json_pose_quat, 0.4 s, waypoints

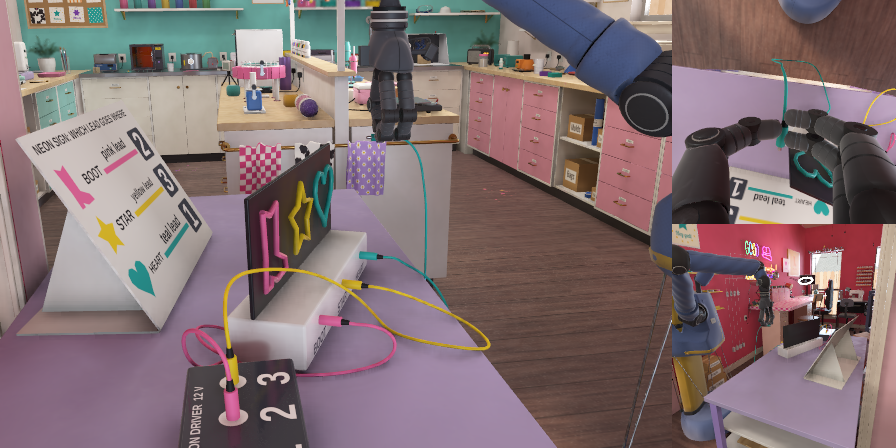R 623 -409 209, -1 -1 -100, 38 92 -2, 2, tips 0 -14 158, 15 9 160, -15 11 161. Base. Camera 1316 407 391, -56 -78 -30, -81 58 -1
{"arm": {"position": [0.623, -0.409, 0.209], "rotation": [0.002, -0.195, -0.981, 0.007], "gripper": 0.002, "thumb": [0.000, -0.014, 0.158], "index": [0.015, 0.009, 0.160], "middle": [-0.015, 0.011, 0.161]}, "base": [0.000, 0.000, 0.000]}

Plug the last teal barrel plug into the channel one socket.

{"arm": {"position": [0.624, -0.417, 0.205], "rotation": [0.003, -0.195, -0.981, 0.006], "gripper": 0.000, "thumb": [0.000, -0.003, 0.152], "index": [0.015, 0.000, 0.155], "middle": [-0.015, 0.000, 0.155]}, "base": [-0.004, 0.012, 0.020]}
